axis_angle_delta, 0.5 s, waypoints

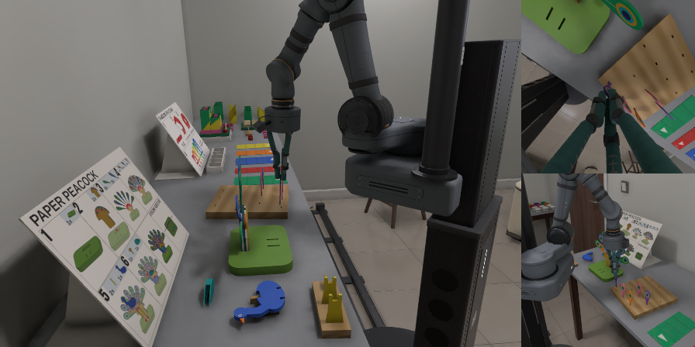R 358 167 133, 4 1 -100, 80 60 4, 8. Base. Camera -268 940 476, 64 -70 -32, -75 -66 -4

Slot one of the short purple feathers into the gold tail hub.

position: -8.8 15.2 5.8; rotation: -0.60 -0.75 0.29 19.0; gripper: 0.5
base: 0.0 0.0 0.0
